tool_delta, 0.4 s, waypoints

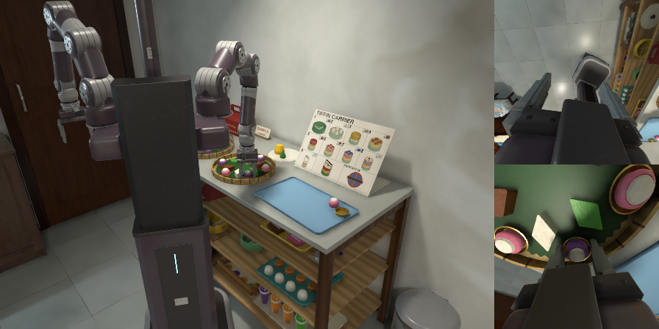R -18 761 1490, 0 100 -1, 100 0 -2, 51. L -717 521 1406, 0 100 0, 90 0 44, 94. Base. Camera 790, -1 43 90, 100 3 0

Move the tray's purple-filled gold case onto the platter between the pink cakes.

R500500503500500500498 L500500500500500500500
